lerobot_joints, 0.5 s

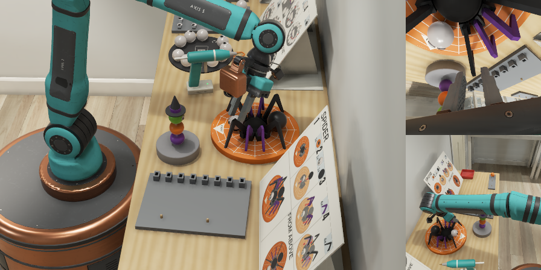R joints 8 6 101 -27 89 123, 630 -178 914, -31 -41 -86, 80 -60 0, 24. Camera 798 -1572 2042, -14 75 -65, 99 16 -3
{"j1.pos": 7.7, "j2.pos": 5.8, "j3.pos": 101.4, "j4.pos": -26.7, "j5.pos": 89.2, "j6.pos": 123.5, "grip.pos": 22}

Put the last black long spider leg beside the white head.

{"j1.pos": 0.5, "j2.pos": 3.6, "j3.pos": 94.8, "j4.pos": -25.9, "j5.pos": 89.1, "j6.pos": 107.4, "grip.pos": 22}
